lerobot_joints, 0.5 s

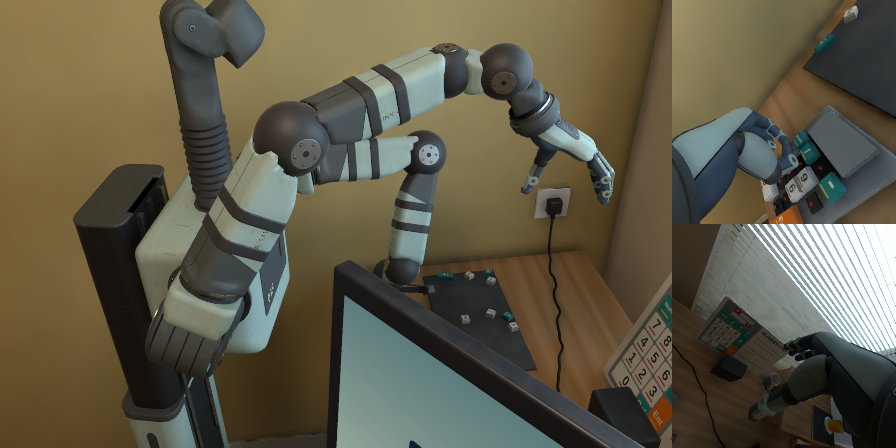R joints 155 -15 32 59 39 -54 -4, 563 16 564, 0 0 -100, 100 0 0, 81, tips 13 -10 103, 18 89 104, 3 90 105, -11 90 102. L joints 95 22 24 120 66 15 109, 284 342 30, 2 0 -100, 25 -97 1, 0, tips 14 -33 90, 16 -41 91, 6 -36 56, -8 -34 50. Torso joints 735. Base. Camera 402 -822 1065, -16 81 -56, 99 16 -6
{"right_j1.pos": 155.3, "right_j2.pos": -15.1, "right_j3.pos": 32.3, "right_j4.pos": 58.9, "right_j5.pos": 38.7, "right_j6.pos": -54.2, "right_j7.pos": -4.3, "right_grip.pos": 100, "right_thumb_x.pos": 12.5, "right_thumb_y.pos": -10.3, "right_thumb_z.pos": 103.3, "right_index_x.pos": 17.8, "right_index_y.pos": 89.0, "right_index_z.pos": 104.3, "right_middle_x.pos": 3.3, "right_middle_y.pos": 89.6, "right_middle_z.pos": 105.3, "right_ring_x.pos": -10.6, "right_ring_y.pos": 89.9, "right_ring_z.pos": 102.2, "left_j1.pos": 94.7, "left_j2.pos": 22.1, "left_j3.pos": 24.0, "left_j4.pos": 119.5, "left_j5.pos": 65.9, "left_j6.pos": 14.9, "left_j7.pos": 108.8, "left_grip.pos": 0, "left_thumb_x.pos": 14.4, "left_thumb_y.pos": -32.7, "left_thumb_z.pos": 89.8, "left_index_x.pos": 16.3, "left_index_y.pos": -41.0, "left_index_z.pos": 90.6, "left_middle_x.pos": 5.5, "left_middle_y.pos": -36.3, "left_middle_z.pos": 56.1, "left_ring_x.pos": -8.2, "left_ring_y.pos": -33.7, "left_ring_z.pos": 50.1, "t1.pos": 734.9, "forward.pos": 0.0, "left.pos": 0.0, "turn_left.pos": 0.0}

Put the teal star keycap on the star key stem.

{"right_j1.pos": 155.4, "right_j2.pos": -15.1, "right_j3.pos": 32.3, "right_j4.pos": 59.0, "right_j5.pos": 38.7, "right_j6.pos": -54.0, "right_j7.pos": -4.3, "right_grip.pos": 100, "right_thumb_x.pos": 12.5, "right_thumb_y.pos": -10.3, "right_thumb_z.pos": 103.3, "right_index_x.pos": 17.8, "right_index_y.pos": 89.0, "right_index_z.pos": 104.3, "right_middle_x.pos": 3.3, "right_middle_y.pos": 89.6, "right_middle_z.pos": 105.3, "right_ring_x.pos": -10.6, "right_ring_y.pos": 89.9, "right_ring_z.pos": 102.2, "left_j1.pos": 100.5, "left_j2.pos": 20.7, "left_j3.pos": 22.1, "left_j4.pos": 109.4, "left_j5.pos": 62.1, "left_j6.pos": 16.9, "left_j7.pos": 81.8, "left_grip.pos": 14, "left_thumb_x.pos": 14.4, "left_thumb_y.pos": -22.6, "left_thumb_z.pos": 90.3, "left_index_x.pos": 14.1, "left_index_y.pos": -56.8, "left_index_z.pos": 91.7, "left_middle_x.pos": 5.5, "left_middle_y.pos": -36.2, "left_middle_z.pos": 62.5, "left_ring_x.pos": -8.2, "left_ring_y.pos": -33.7, "left_ring_z.pos": 55.1, "t1.pos": 735.5, "forward.pos": 0.0, "left.pos": -0.1, "turn_left.pos": 0.0}
